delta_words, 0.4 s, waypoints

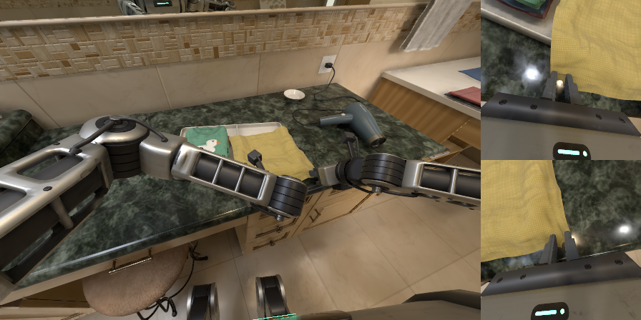R 242 421 327, -17 78 60, 96 0 27, 16. L 44 421 271, -17 79 59, 96 0 27, 16. Base. Head -6 48. Camera 438, 0 74 67, 100 0 0

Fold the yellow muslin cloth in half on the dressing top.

R left 6 down 2 near 1 tipaway 0 close 7 L right 4 down 1 away 2 tipaway 0 close 8 B500500500
